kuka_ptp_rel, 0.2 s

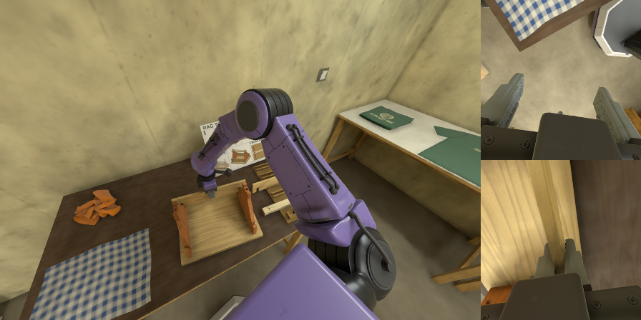R joints 127 5 11 93 -9 -42 -42, 527 -203 106, -1 1 -100, 95 -32 -1, 14. L joints 106 102 92 131 -31 -134 30, 330 400 299, 0 0 -100, -77 -64 0, 94. Torso joints 825. Base. Head -38 44. Camera 115 -50 725, 57 -44 -69, -61 -79 0

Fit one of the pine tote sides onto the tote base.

R: PTP_REL {A1 -1.37, A2 -0.24, A3 -0.11, A4 -0.66, A5 -0.30, A6 0.88, A7 -0.19}
R: GRIP(0.4)
L: PTP_REL {A1 -0.01, A2 -0.08, A3 -0.02, A4 -0.04, A5 -0.03, A6 0.02, A7 0.01}
